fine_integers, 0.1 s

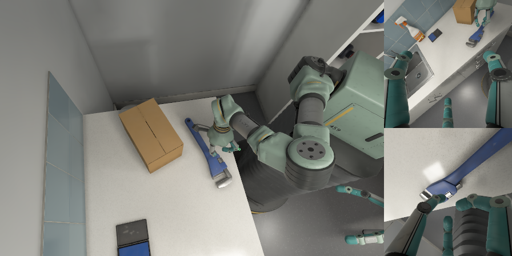R 332 -337 97, 14 19 -97, -97 22 -10, 25, tips 0 -14 152, 20 12 122, -21 12 122. L 404 39 338, 38 -66 -65, -87 -49 0, 142, tips 0 82 147, 71 -41 147, -71 -41 147. Camera 664 -339 909, -40 -15 -91, -54 84 10
33154,-33692,9722,-18216,22644,916,2539,0,-1440,15187,2049,1198,12249,-2072,1201,12223,40361,3875,33752,21768,-12724,10104,14210,0,8202,14656,7110,-4106,14652,-7110,-4105,14652

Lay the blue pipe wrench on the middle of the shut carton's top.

33144,-33725,9715,-18222,22646,909,12668,0,-7488,14928,6568,3819,14786,-6591,3820,14758,40360,3833,33752,21770,-12734,10113,14210,0,8202,14656,7110,-4106,14652,-7110,-4105,14652
